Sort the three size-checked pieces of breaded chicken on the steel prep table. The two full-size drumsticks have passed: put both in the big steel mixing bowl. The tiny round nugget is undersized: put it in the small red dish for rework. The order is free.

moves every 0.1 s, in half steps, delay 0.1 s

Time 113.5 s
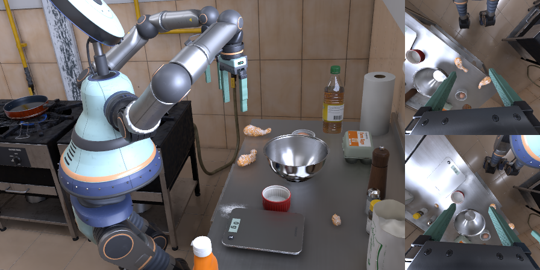C528 R512625518499600500451499587080e474582460 L498632588500600500451500587080e441584628

hold
R501514506504498498500 L493500507
R505534516512496495496 L484500519
R506552523523496490500 L477500532
R506562525529496486500 L470498542
R504566522533494485500 L466498545
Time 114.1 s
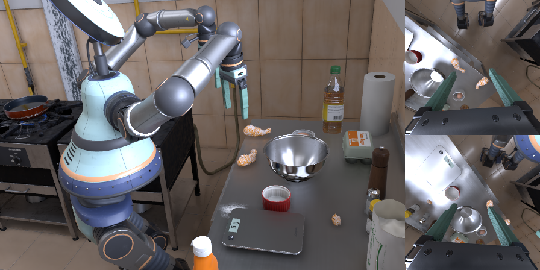C528 R513633521504599512449492585076e475589456 L494632593500600500451500587080e439583633

R504566522533494485500 L464500547
R506566525531494485496 L466500545
R507566531527494486500e530682501 L468500541e467494537
R507570537525494486497e513664515 L468500541
R510578545521494488500e493614515 L466500543
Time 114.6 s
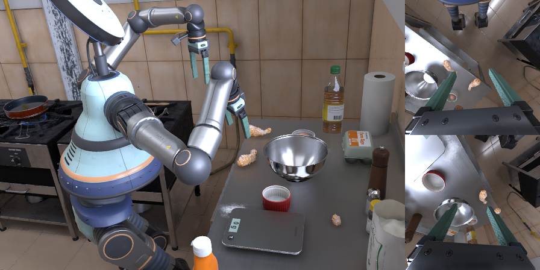C528 R514652530516590541441475577069e481629447 L485632605500600500451500587080e430582646

R511578553513492489497 L466500543
R508556547503494494500 L475500534
R507534535496496500500e516456497 L484498523
R508524525494498501500e524460506 L487498517
R508522523494500501500 L489500515
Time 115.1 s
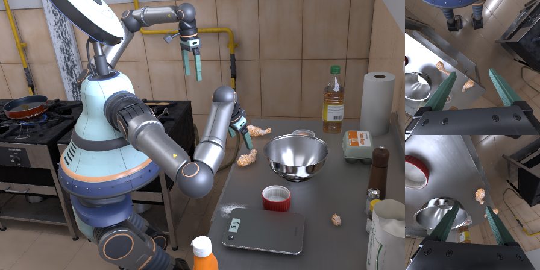C528 R516667541519586547436474572066e482640449 L478632614500600500451500587080e422582655

R508522525494500501500 L489502515
R507528531490498503500 L484500521
R510534545481496508500 L477500530
R513536559473494510500 L471500538
R512534565467494511500e574522625 L470500542
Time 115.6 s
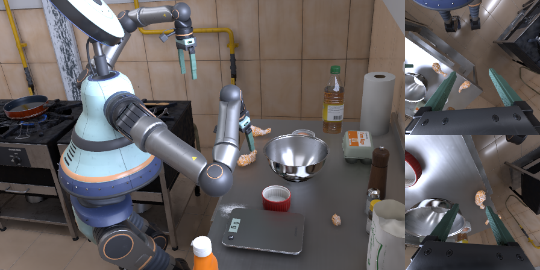C528 R519676553513593534434482573066e498653470 L472632621500600500451500587080e415584661

R511532563465496513500e565486614 L473500536
R511534561465494513500e553474609 L478500526
R509538559467494513500e540470600 L486500519
R508544549475494510500e525472578 L493500511
R507548537483494507500e514480551
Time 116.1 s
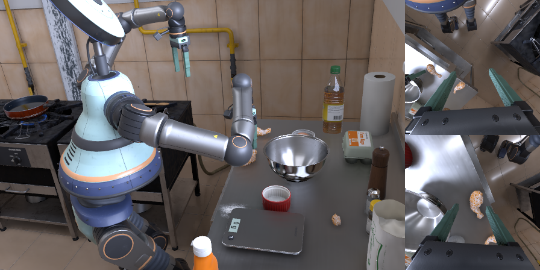C528 R521684568502600505431497572066e510648495 L467632628500600500451500587080e409585666

R504538520e506488523
R501526508e502494502
hold
hold
hold
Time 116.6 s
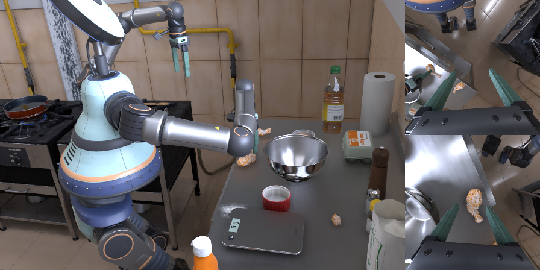C528 R522692572500600500430500571066e512645502 L467632628500600500451500587080e409585666

R496526502500500500497
R494550503
R496558502500500500497
R498556502
R500542500500500500497
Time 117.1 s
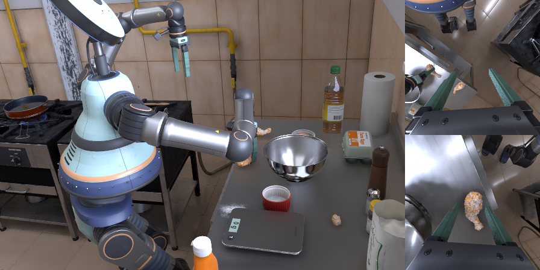C528 R521703572500600500430500571061e510650501 L467632628500600500451500587080e409585666

R500526500
R500514500500500500497
hold
R500500500500500500497
hold
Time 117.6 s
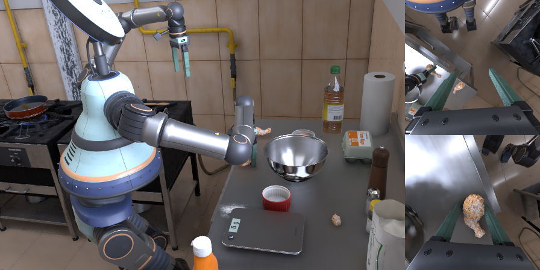C528 R521707573500600500430500571053e510651501 L467632628500600500451500587080e409585666

R500500500500500500497
hold
R500500500500500500497
hold
R500500500500500500497
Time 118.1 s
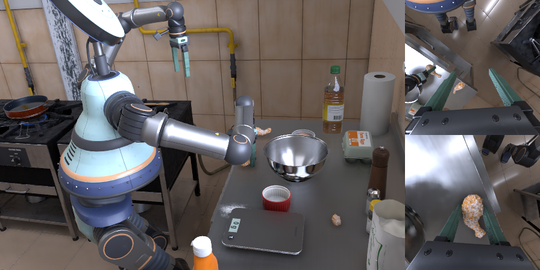C528 R521707573500600500430500571047e510651501 L467632628500600500451500587080e409585666

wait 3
R500500500500500500497
hold
hold
R500478500
R500454500
R502432498500504498500
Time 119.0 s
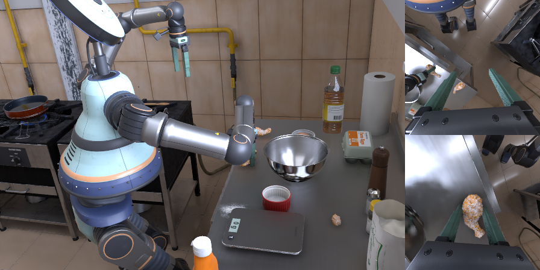C528 R521705573500600500430500571044e510651501 L467632628500600500451500587080e409585666

R506416495502506498500
R517406485502508500500e511450487
R532406475502510500500e512436483
R549420462502510498500e507432470
R562436451502510498500e499450462
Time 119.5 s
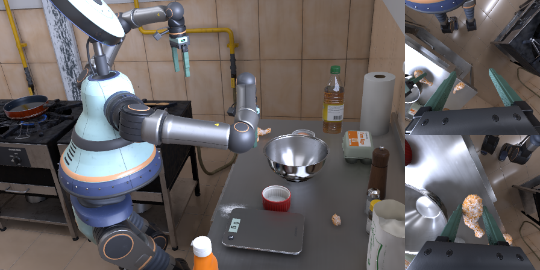C528 R525683569501600501434500575044e513639499 L467632628500600500451500587080e409585666

R571456442502510500500e495470463
R578474436502510500500
R584482435502510498500
R584488435502510496500
R571504446502508496500
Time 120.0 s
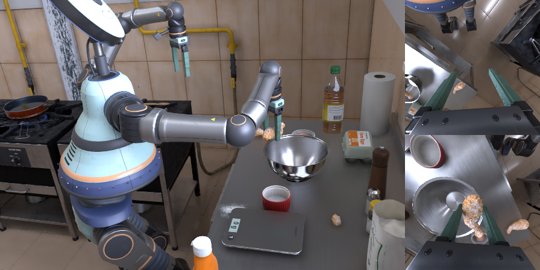C528 R545672554502600503442498581044e512630490 L467632628500600500451500587080e409585666

R556520457502508498500
R532526475
R513522489
hold
hold
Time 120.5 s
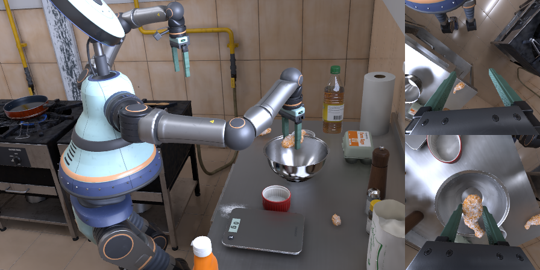C528 R558676544503600505446497584044e511631487 L467632628500600500451500587080e409585666

R500500502
hold
hold
hold
R498532504
R497568506
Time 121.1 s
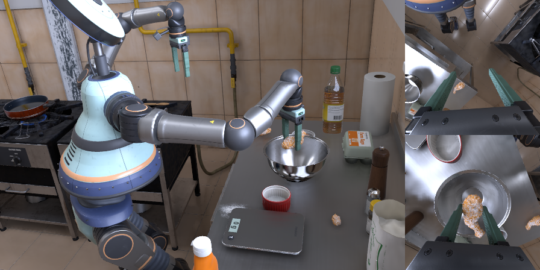C528 R557678544503600505446498584044e511632487 L467632628500600500451500587080e409585666

R499594506
R502600504
R500588504
R500568502
R500540500
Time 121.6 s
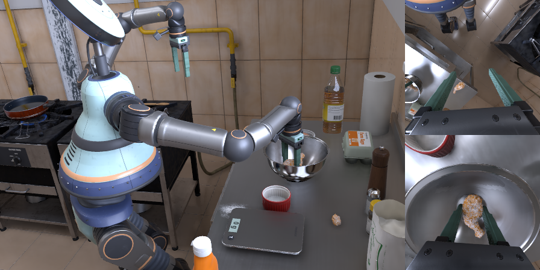C528 R557701546503600505446498584044e510640487 L467632628500600500451500587080e409585666

R500522500500500498511
R500508500
hold
hold
hold
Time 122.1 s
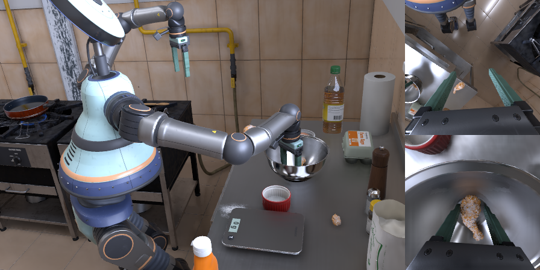C528 R557705546504600505446498584055e509642487 L467632628500600500451500587080e409585666

hold
R497472508
R495444516500502500500
R492418527500512500500
R489404535502524500500
R484406549504530498500
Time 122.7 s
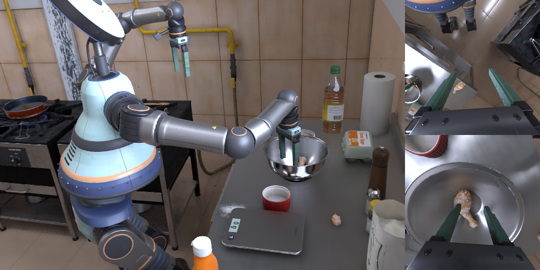C528 R556689551504600505454498589055e511637489 L467632628500600500451500587080e409585666

R478414564504532496503
R473434578504532498500
R470450590506532499500
R466472597506532499500
R463490601504532498503
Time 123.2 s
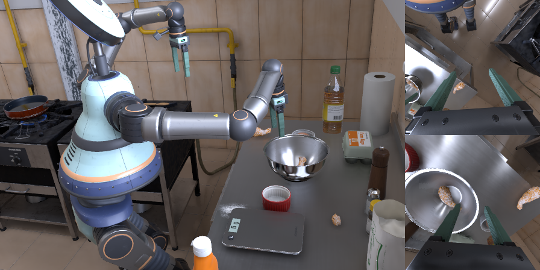C528 R549672570509599507479495598058e514631500 L467632628500600500451500587080e409585666

R463500605506532499500
R465506605506532499500
R463508605506532499500
R463508605508530499504
R463508605508530499500
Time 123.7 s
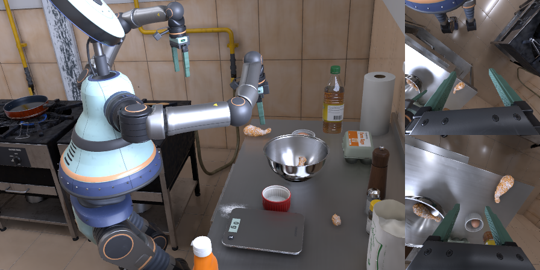C528 R539673598513599509509490599065e513631522 L467632628500600500451500587080e409585666

R465510603508532499500
R469524600508532499500
R478542588508530499503
R493560562506522499500
R505566537506516499500
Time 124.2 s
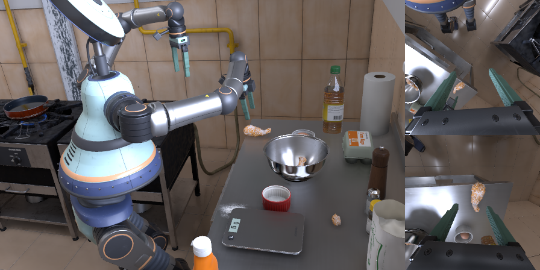C528 R531680624518598512536483592068e504631546 L467632628500600500451500587080e409585666

R509550517
R505528506
R502512502
R500504502500500500500
hold
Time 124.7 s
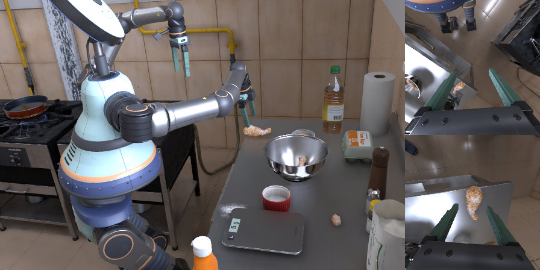C528 R532689628519597513540480589068e501635551 L467632628500600500451500587080e409585666

hold
R501526508500500500497
R503552516
R505564516500500500497
R507558511
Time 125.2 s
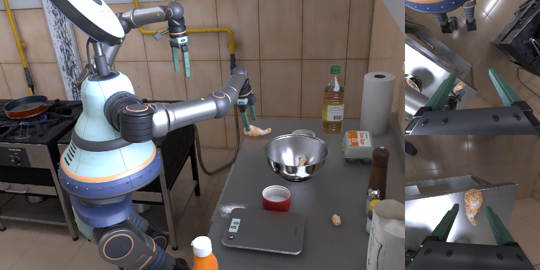C528 R532697630519597513541481589062e498637554 L467632628500600500451500587080e409585666

R508542505500500498497
R506530503
R504514502
hold
hold
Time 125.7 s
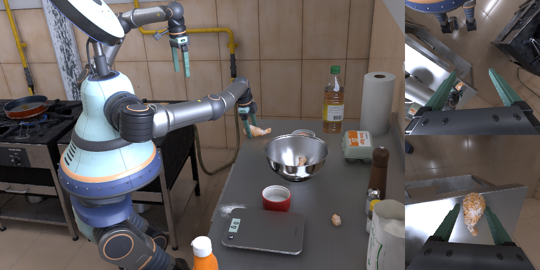C528 R533705631519597512540481589059e494641558 L467632628500600500451500587080e409585666

R500502502500500500497
hold
R500502502502500500497
hold
R500502500500500500497
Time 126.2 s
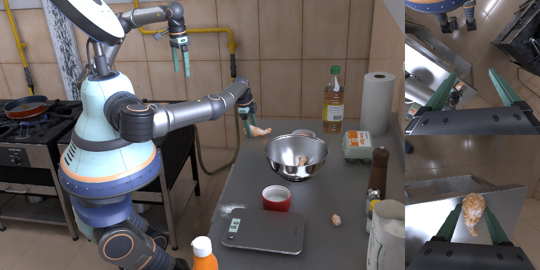C528 R533705631519597513540481589053e494641558 L467632628500600500451500587080e409585666

hold
R500502500500500500497
hold
R500500500500500500497
hold
